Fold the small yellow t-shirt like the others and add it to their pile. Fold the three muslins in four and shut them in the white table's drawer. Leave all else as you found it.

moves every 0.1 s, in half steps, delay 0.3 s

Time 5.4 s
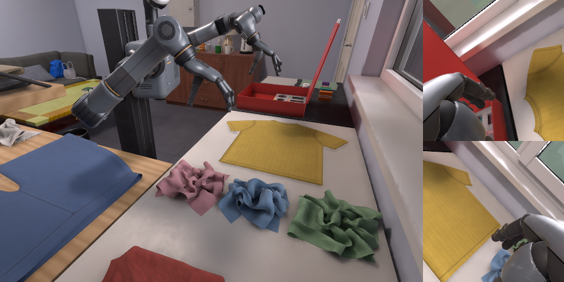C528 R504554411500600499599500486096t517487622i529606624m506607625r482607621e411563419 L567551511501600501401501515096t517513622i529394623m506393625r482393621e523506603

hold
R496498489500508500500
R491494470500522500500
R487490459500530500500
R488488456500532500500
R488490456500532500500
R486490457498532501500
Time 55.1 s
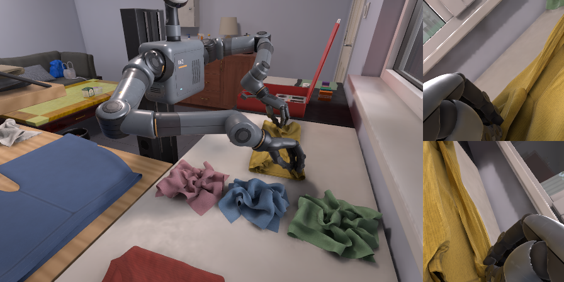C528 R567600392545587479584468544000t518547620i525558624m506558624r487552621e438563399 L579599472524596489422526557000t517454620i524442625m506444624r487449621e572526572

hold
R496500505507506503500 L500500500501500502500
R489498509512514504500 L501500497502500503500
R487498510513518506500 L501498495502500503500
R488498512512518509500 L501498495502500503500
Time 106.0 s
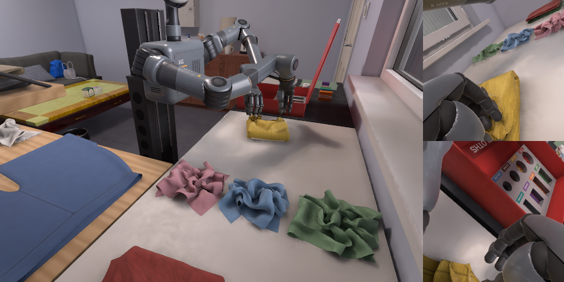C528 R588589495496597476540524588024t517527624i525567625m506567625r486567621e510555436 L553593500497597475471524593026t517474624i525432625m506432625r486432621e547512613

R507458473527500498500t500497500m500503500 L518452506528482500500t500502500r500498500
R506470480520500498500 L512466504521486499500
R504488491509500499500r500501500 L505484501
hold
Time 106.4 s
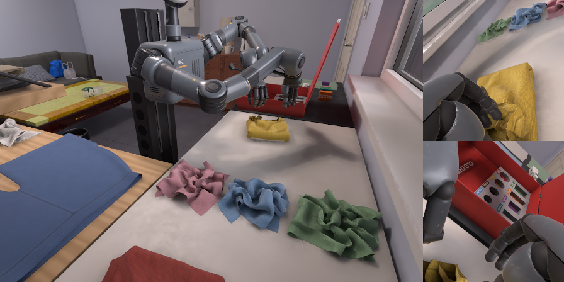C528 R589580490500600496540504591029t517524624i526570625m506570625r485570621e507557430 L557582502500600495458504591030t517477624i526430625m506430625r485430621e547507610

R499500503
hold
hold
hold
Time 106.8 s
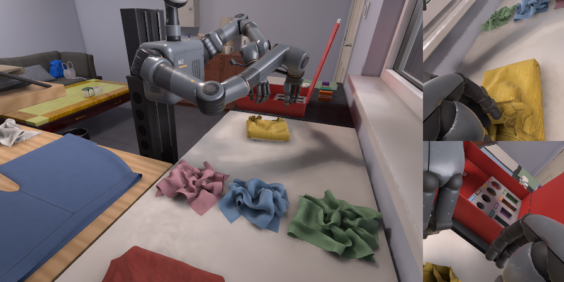C528 R590578489500600500540500591031t517523624i526571625m506571625r485571621e506557430 L558580503500600499456501590031t516477624i526430625m506430625r485429621e547506609

L499502498
hold
hold
R497498495i500499500m500499500r500499500 L501498502
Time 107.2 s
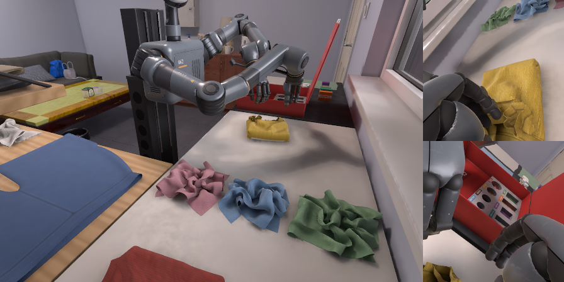C528 R590578489500600500540500591031t517523624i526571625m506571625r485571621e506557430 L558580502500600499456501590031t516477624i526430625m506430625r485429621e547506609

R484498470t500498500i500501500m500501500r500501500 L503494505500496500500
R469498441i500502500m500502500r500502500 L508488509500492500500
R463498427t500497500i500503500m500503500r500503500 L510486508502492499500
R462496425 L510484508502492499500
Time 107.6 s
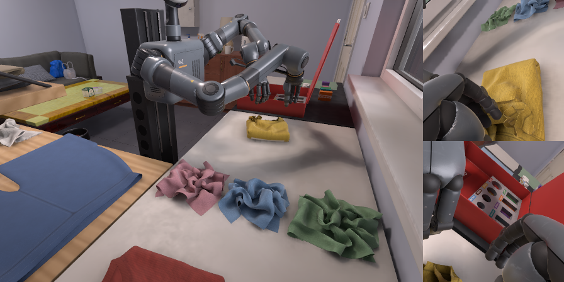C528 R588578486500600500540500591031t517523624i526571625m506571625r485571621e505557428 L558580503500600499455501589031t516477624i526430625m506430625r485429621e547506610

R463496427t500497500i500503500m500503500r500503500 L512484512501492502500
R463498427t500498500i500501500m500501500r500501500e455502457 L512486512500492500500
R463498427t500496500i500503500m500503500r500503500e454498458 L512486512500490500500
R463496427t500498500i500501500m500501500r500501500 L509486511500490500500
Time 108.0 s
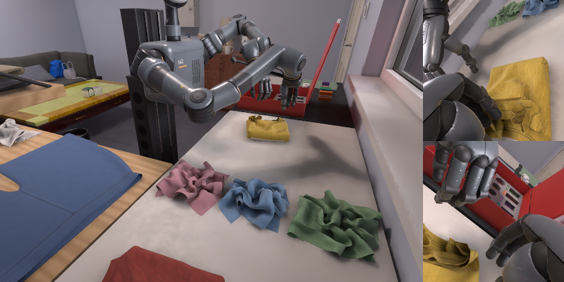C528 R580577470500600500540500591037t517520624i526574625m506574625r485574621e495560418 L560577505500600500449500586031t516477624i526430625m506430625r485429621e545507612

R463496427t500496500i500504500m500504500r500504500 L511486510502492499500
R463498427t500499500i500502500m500502500r500502500 L511486510502492499500
R463498427t500496500i500504500m500504500r500504500 L512486512500492500500
R463498427t500499500i500501500m500501500r500501500 L512484512500492500500
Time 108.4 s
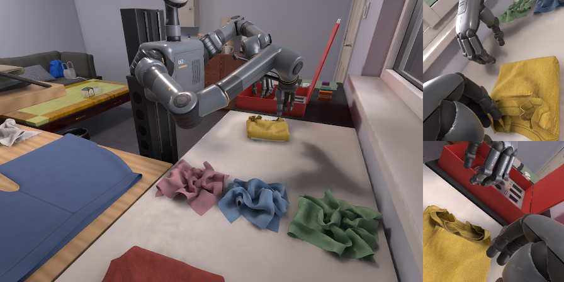C528 R571577454501600500540500592043t516517624i526576625m506576625r485577621e485560409 L563574508500600500444500583031t516477624i526430625m506430625r485429621e543508615

R463496427t500496500i500504500m500504500r500504500 L512484512500490500500
R463496427t500498500i500502500m500502500r500502500 L511486510500490500500
R463498427t500496500i500504500m500504500r500504500 L511486510503492501500
R466498432 L511488510503492501500
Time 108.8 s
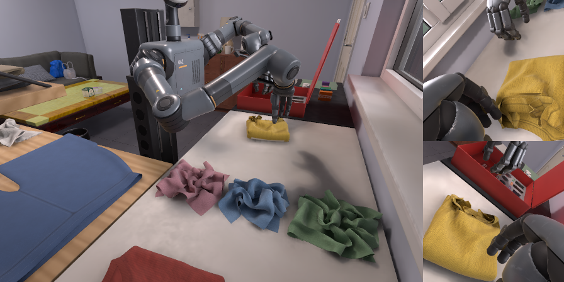C528 R563576438501600500540500592049t516514624i527579625m506580625r484580621e474560404 L565570510500600500438500578031t516477624i526430625m506430625r485429621e540509617

R480498459 L506492506
R494500487
hold
hold
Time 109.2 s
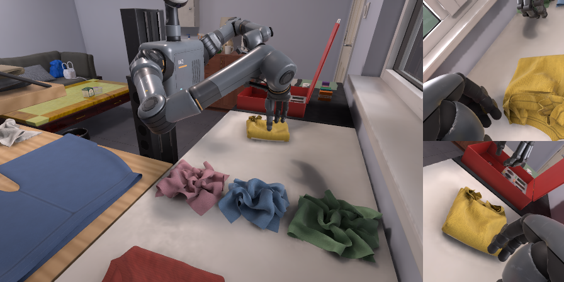C528 R556575424501600500540500592056t516511624i527583625m506583625r484583621e467560401 L567568512500600501434499575031t516477624i526430625m506430625r485429621e539509618

hold
hold
R505508520511494498500t501503500m500499500r500499500
R510518540520488495500t501508499i500497499m500498499r500497500
R512524547522486494500t500501500i500500499m500499500
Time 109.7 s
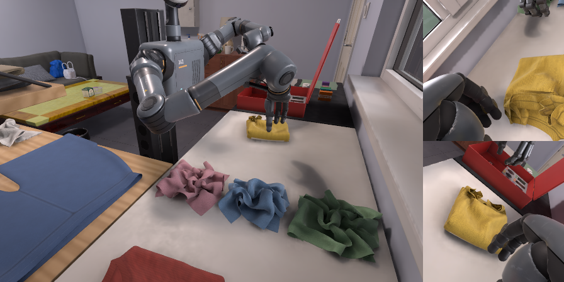C528 R556575424500600500540500592056t516510624i527583625m506584625r484583621e467559401 L567568512500600501434499575031t516477624i526430625m506430625r485429621e539509618

R512524547522486494500t500510499i500494499m500496499r500496500
R512522547522486494500t499500500i500498500m500498500r500498500
R513524546522486494500t500504500i500497501r500497500
R513524546523486496500t501513498i499492500m500495500
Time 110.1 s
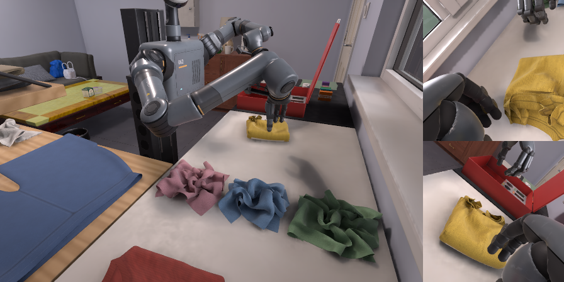C528 R558579433503599513532486594051t517515623i527582624m506582625r484581621e470565404 L567568512500600501434499575031t516477624i526430625m506430625r485429621e540509618

R512524547523486496500t500501500i500496500r500497500
R512524547522488494500t500501500m500499500
R511524542519488493500t500493501m500499500r500498500
R508524528511492496500
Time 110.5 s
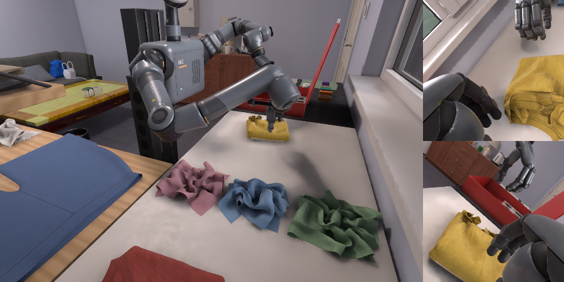C528 R561584443505595531520469593035t517524623i526575625m506578624r485578621e474572409 L567568512500600501434499575031t516477624i526430625m506430625r485429621e539509618

R502526515
R501528509
R500528507
R500528507e497506502
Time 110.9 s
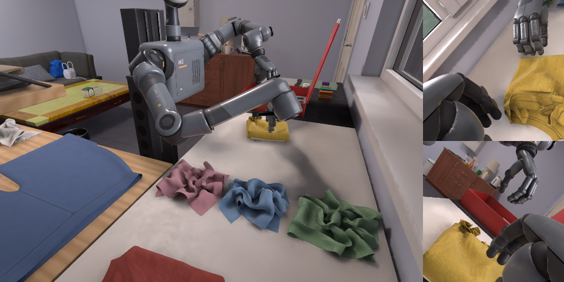C528 R564590451506591542513458590040t517519623i526575624m506576624r485576621e476576413 L567568512500600501434499575031t516477624i526430625m506430625r485429621e540509618

R500528507500500500500e497504502
R500528507
R500526507
R500516504
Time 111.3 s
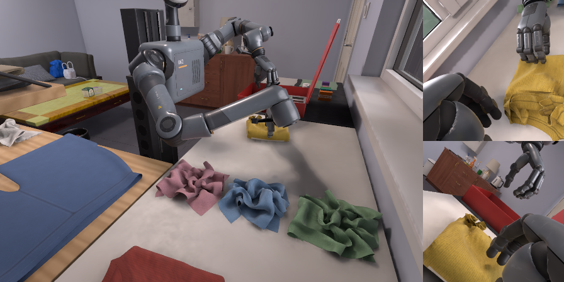C528 R564596453506591542513458590040t517518623i526575624m506576624r485576621e475578414 L567568512500600501434499575031t516477624i526430625m506430625r485429621e540509618

hold
hold
hold
hold
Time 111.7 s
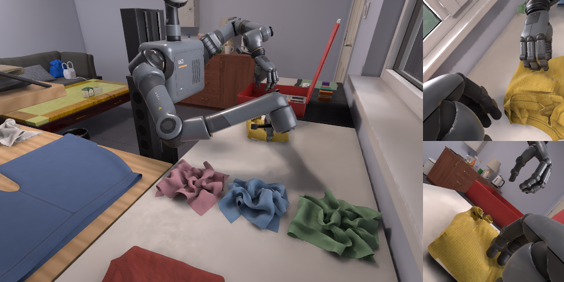C528 R564600454506591542513458590040t517519623i526575624m506576624r485576621e475579415 L567568512500600501434499575031t516477624i526430625m506430625r485429621e540509618

Rt499499500
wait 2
R501502502t500501500r500496500
R501502502498500501500t501511498i500494499m500497499r500495500
R500504504496500500500t502524495i499487498m500493499
R500502504496500500500t503535488i498481495m500490497r500497500
R501502502t503529489i499483496m500489498r500496500
R501502502497500499500t502517493i499488497m500491498r501494500
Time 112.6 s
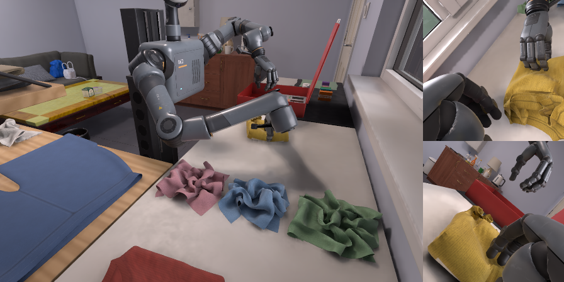C528 R564601455505591540513459591025t518529622i526569624m506573624r485571621e475579415 L567568512500600501434499575031t516477624i526430625m506430625r485429621e540509618

R499502503496500500500t501508498i499491498m500494500r501494500
R499502503496500500500t501506499r501494500
R499502503496500500500t500503500i499493498m500496500r500495500
Rt500501501i499494499m500497500r500495500
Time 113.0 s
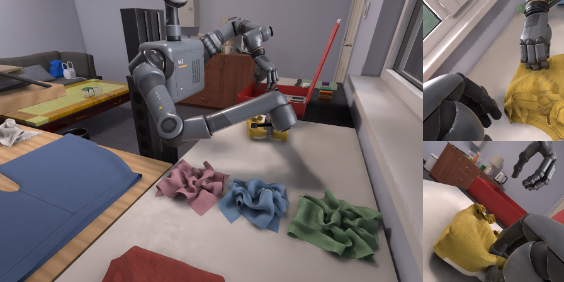C528 R564601455505592538513462591000t518546618i525561623m506564622r486565621e475579415 L567568512500600501434499575031t516477624i526430625m506430625r485429621e540509618

R501502502498498501500t500500501
R501504502498498501500t500502500i499494499m500497500r500497500
R501502502497500499500t501506498i499492498m500496499r500497500
R499502503t501510496i499491497m500495499
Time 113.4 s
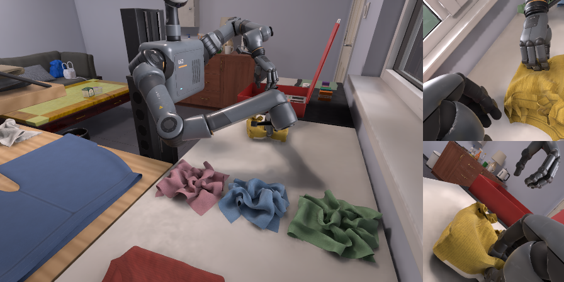C528 R564602456505593536512464592001t518543620i525560623m506562623r486560621e476579415 L567568512500600501434499575031t516477624i526430625m506430625r485429621e540509618

R498504501498500501500t503517492i499486495m500493498r500497499
R500504500498500501500t503521490i499484494m500492498
R501504502t504523488i499482493m500492497
R501504502498500501500t504525487i498481492m500491496r500498500
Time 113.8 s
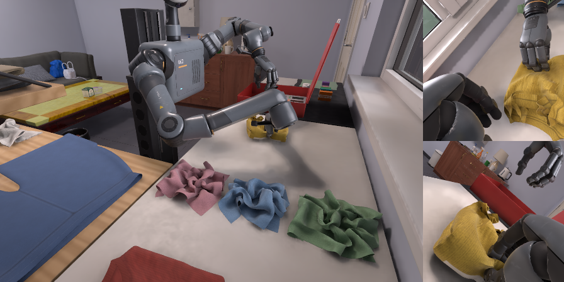C528 R564602456505594534512465593000t517543620i525559624m506559623r486558621e476579415 L567568512500600501434499575031t516477624i526430625m506430625r485429621e540509618

Rr500497500
R501506502498500501500m500491496
Rt504525486i498480491
R500504500498500501500m500490496
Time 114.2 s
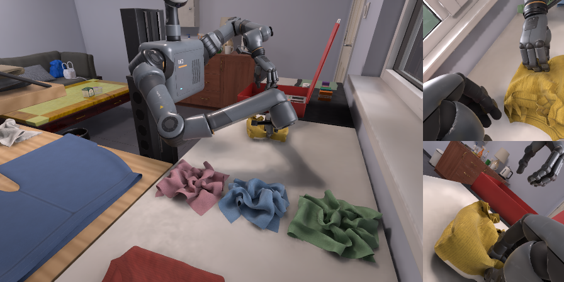C528 R564602456504594534512466593000t517544620i525559624m506559623r487557621e476578415 L567568512500600501434499575031t516477624i526430625m506430625r485429621e540509618

hold
hold
Rr500498500
hold
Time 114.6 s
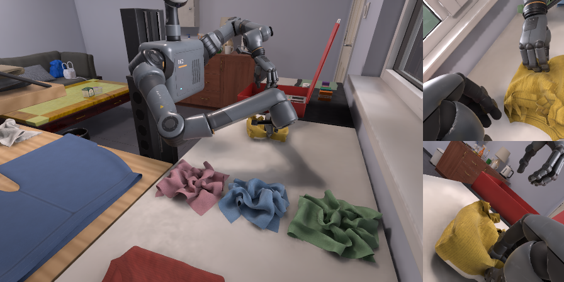C528 R564602456504594533512467594000t517544620i525559624m506558624r487556622e476578415 L567568512500600501434499575031t516477624i526430625m506430625r485429621e540509618

Rt505525486
Rr500498499
hold
hold
Ri498479491
hold
hold
Rt505526486
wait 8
Lt502500500i500497500
Lt524488499i501485501m500490503r500497501
Lt546469488i504455493m500469504r499485503
Lt549450472i506444482m500439492r496456496
Lt526441459i505451476m500438481r494441484
Lt497448461i503470478m500457479r495448475
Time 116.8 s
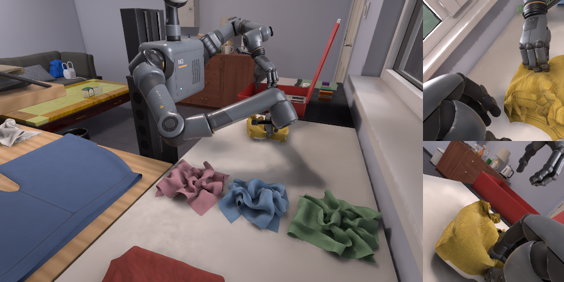C528 R564602456504594533512467594000t517544620i525559624m506558624r487555621e476578415 L567568512500600501434499575036t542466622i527410625m506417628r485424623e540509618

Lt487469477
Lt489488492i501494493m500490491r499489490
Lt492495498m500493493r499495495
Li500499499
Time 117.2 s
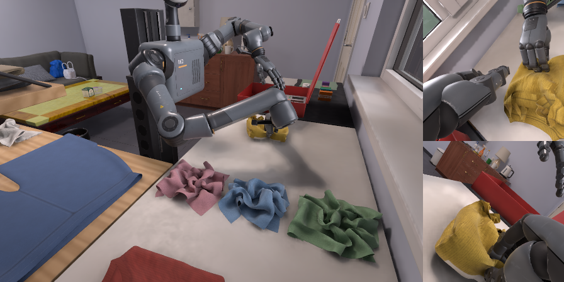C528 R564602456504594533512467594000t517544620i525559624m506558624r487555621e476578415 L567568512500600501434499575028t566402576i533359599m506354609r479361602e540509618

Lt497498499
hold
hold
hold
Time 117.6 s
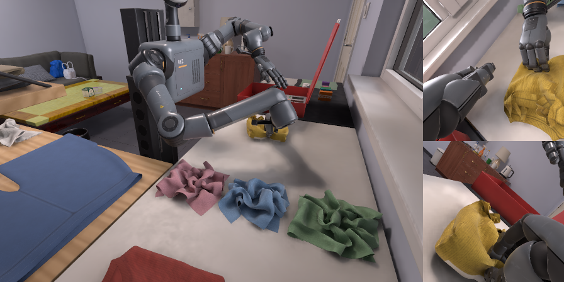C528 R564602456504594533512467594000t517544620i525559624m506558624r487555621e476578415 L567568512500600501434499575028t558397574i533357596m506347602r478356597e540509618

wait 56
L497510483498488497500
L494520466496478493500
L491524459495474491500
L491524459495474491500e540456434
L490524460495474491500e540452422
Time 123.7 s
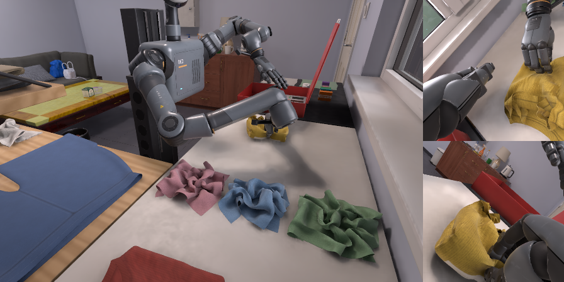C528 R564602456504594533512467594000t517544620i525559624m506558624r487555621e476578415 L567570509502600499428502569028t558397574i533357596m506347602r478356597e543506614

L492524460495474491500
L491524459493474492500
L491522459493474492500
L491522459495474491500
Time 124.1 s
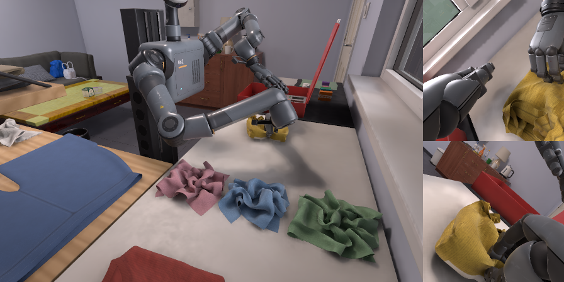C528 R564602456504594533512467594000t517544620i525559624m506558624r487555621e476578415 L565575499509600496416509553028t558397574i533357596m506347602r478356597e552497597

L491526461494474490500
L492540467493476485500
L493558474494480483500
L493564476495482480500e514526375
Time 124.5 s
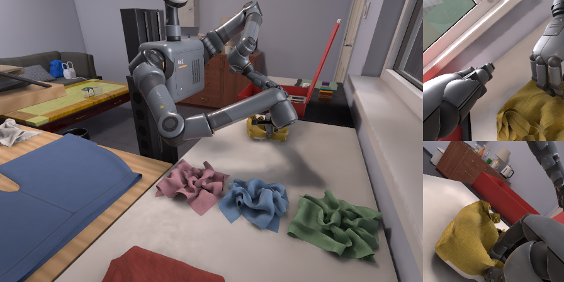C528 R564602456504594533512467594000t517544620i525559624m506558624r487555621e476578415 L563580490516598494408517535028t558397574i533357596m506347602r478356597e559492574

L493564476495482480500
L493564476495482480500
L494560478495484480500
L496536486497490488500
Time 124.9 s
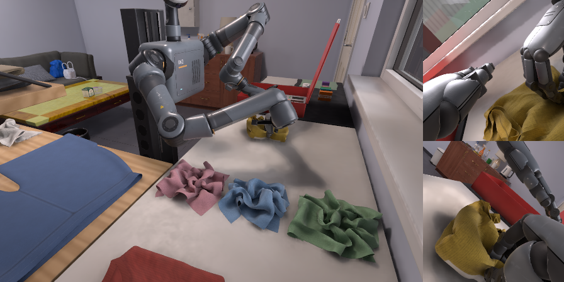C528 R564602456504594533512467594000t517544620i525559624m506558624r487555621e476579414 L562593485531595494407532520028t558397574i533357596m506347602r478356597e562498548

L498512497
hold
L501500502
hold
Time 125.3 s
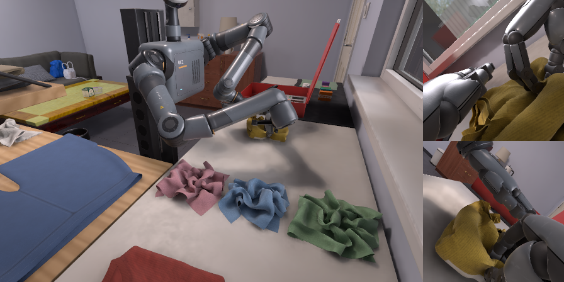C528 R564602456504594533512467594000t517544620i525559624m506558624r487555621e476578414 L561601482541591494410541512028t558397574i533357596m506347602r478356597e561507533

hold
hold
L503500501
hold
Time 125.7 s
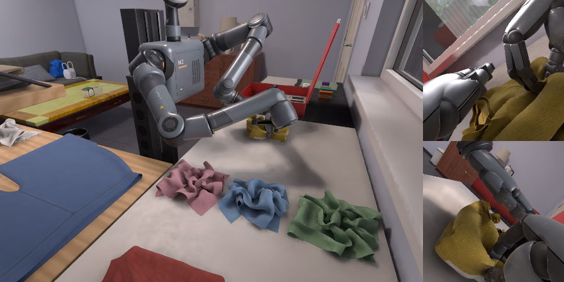C528 R564602456504594533512467594000t517544620i525559624m506558624r487555621e476579415 L561601482540591494410541512028t558397574i533357596m506347602r478356597e561507534

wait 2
L500502500
L500506504
L501510506
L501510506
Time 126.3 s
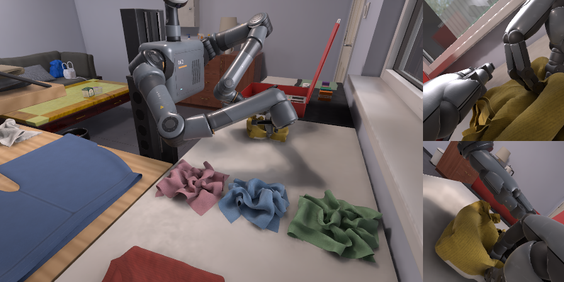C528 R564602456504594533512467594000t517544620i525559624m506558624r487555621e476579415 L562601482540591494410541512028t558397574i533357596m506347602r478356597e561507534

L501510506
L500508507
L500508507
L501510506
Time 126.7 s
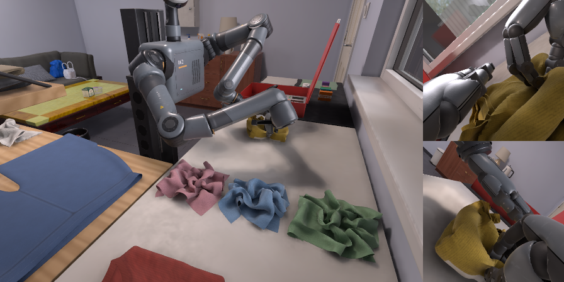C528 R564602456504594533512467594000t517544620i525559624m506558624r487555621e476579414 L562603483540591494409541512028t558397574i533357596m506347602r478356597e562508534

L501510506
L501510506
L501510506
L501510506
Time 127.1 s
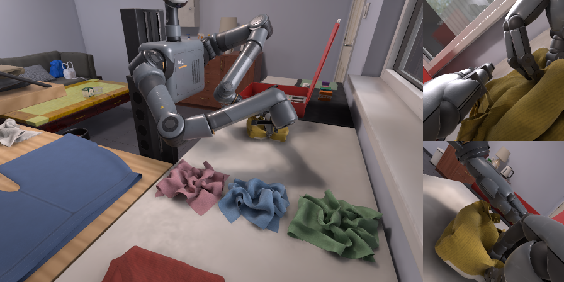C528 R564602456504594533512467594000t517544620i525559624m506558624r487555621e476579414 L562605485540591494410541512028t558397574i533357596m506347602r478356597e562509534

L499510505
L499510505
L501508506
L502508508
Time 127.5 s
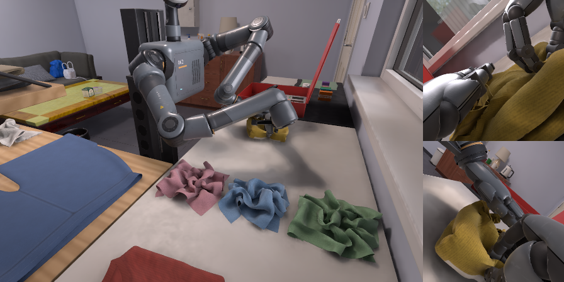C528 R564602456504594533512467594000t517544620i525559624m506558624r487555621e476579414 L562607486540591494409541512028t558397574i533357596m506347602r478356597e563510533

L502510508
L501510506
L500510504
L500510504
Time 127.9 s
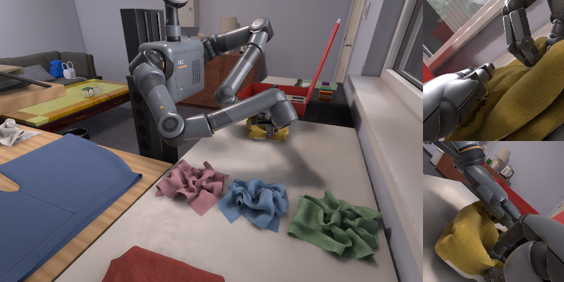C528 R564602456504594533512467594000t517544620i525559624m506558624r487555621e476579414 L562609488540591494410541512028t558397574i533357596m506347602r478356597e563511533

L500510504
L500510504
L502512503
L502512503
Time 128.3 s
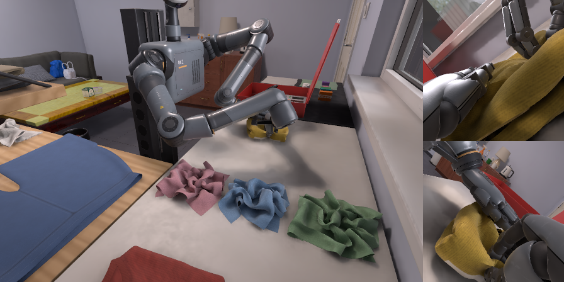C528 R564602456504594533512467594000t517544620i525559624m506558624r487555621e476579414 L562612489540591494410541512028t558397574i533357596m506347602r478356597e563513533

L499510503
L499510503
L502510503
L502510503
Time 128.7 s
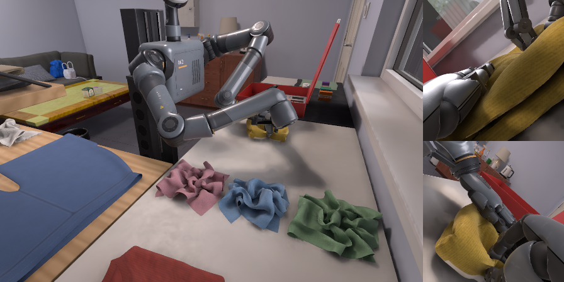C528 R564602456504594533512467594000t517544620i525559624m506558624r487555621e476579414 L562614490540591494410541512028t558397574i533357596m506347602r478356597e564515532

L501508502
hold
hold
hold
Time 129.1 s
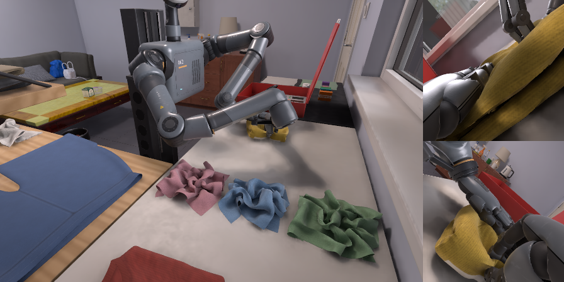C528 R564602456504594533512467594000t517544620i525559624m506558624r487555621e476579414 L562616490540591494410541512028t558397574i533357596m506347602r478356597e564516532

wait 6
L500502500
hold
hold
Li500501500
hold
hold
hold
Li500500501
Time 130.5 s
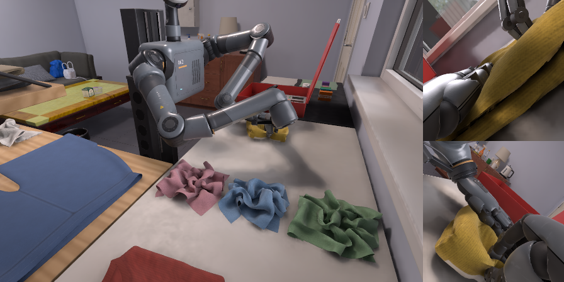C528 R564602456504594533512467594000t517544620i525559624m506558624r487555621e476579415 L562616490541591494410541512028t558397574i533358596m506347602r478356597e564516531

hold
hold
hold
hold
hold
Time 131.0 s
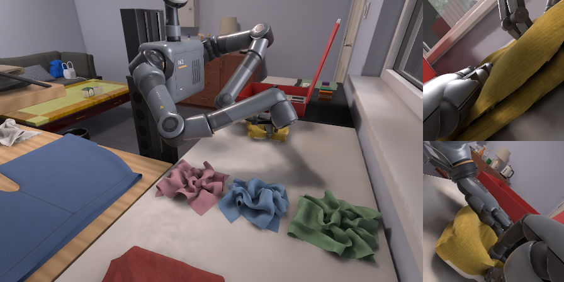C528 R564602456504594533512467594000t517544620i525559624m506558624r487555621e476579415 L562616490541591494410541512028t558397574i533357597m506347602r478356597e564516531

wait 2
L500504500
L500508500
L503510501
L503510501
L500510500
L500510500
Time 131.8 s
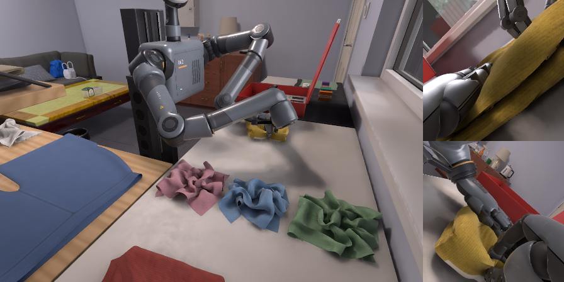C528 R564602456504594533512467594000t517544620i525559624m506558624r487555621e476579415 L562617490541591494410541512028t558397574i533357596m506347602r478356597e564517531

L500506500
Lt500500499
hold
hold
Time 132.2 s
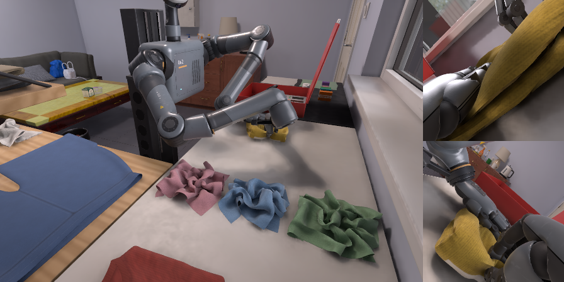C528 R564602456504594533512467594000t517544620i525559624m506558624r487555621e476579415 L563619490541591494410542512029t558397574i533356595m506347601r478356597e564519530

Li500502503m500501500
Li500503503
hold
Lt500500501
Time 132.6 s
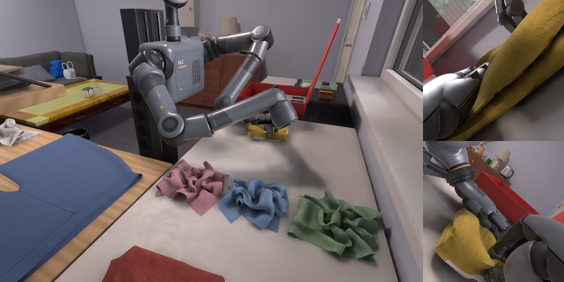C528 R564602456504594533512467594000t517544620i525559624m506558624r487555621e476579415 L562619490541591494410542512029t558397573i533356595m506347601r478356597e564519530

hold
Li500503503
Li500503504m500500501
L500502500
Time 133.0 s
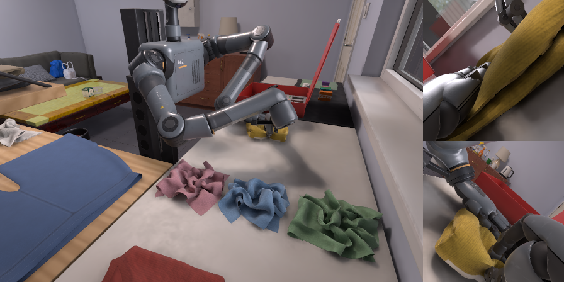C528 R564602456504594533512467594000t517544620i525559624m506558624r487555621e476579415 L563619490541591494410542512028t558397574i533357595m506347601r478356597e564519530

L500486500
L500466500
L500456500
L502456499i500500499
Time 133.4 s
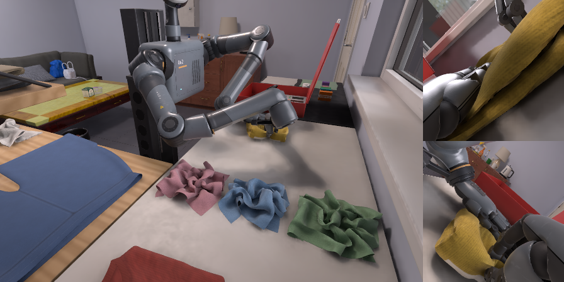C528 R564602456504594533512467594000t517544620i525559624m506558624r487555621e476579415 L562617490541591494410541512028t558397574i533358597m506347601r478356597e564517531

L502456499i500498498
L501454502501502502500
L506450506502508508500
L511446514505512516500
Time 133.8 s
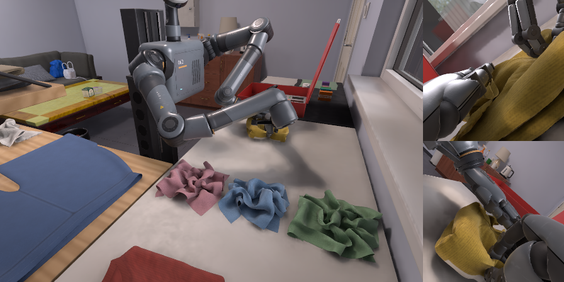C528 R564602456504594533512467594000t517544620i525559624m506558624r487555621e476579415 L562608490540591494410541512027t558397574i533359598m506347602r478356597e563509535

L513446518505516520500
L513446518506518522500
L511444519506516522500
L512446521506516522500
